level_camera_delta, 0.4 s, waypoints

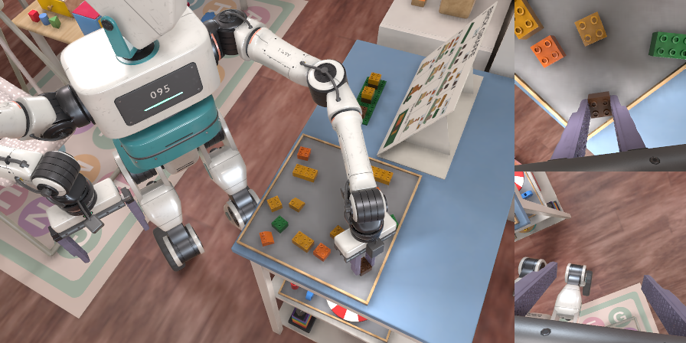R -405 839 415, 0 100 0, -86 0 -50, 128. L 137 1029 410, 4 100 -6, 88 0 48, 30. Camera 1829, -9 82 56, 99 11 0

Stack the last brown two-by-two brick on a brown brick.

R500500500 L510474578500517501470
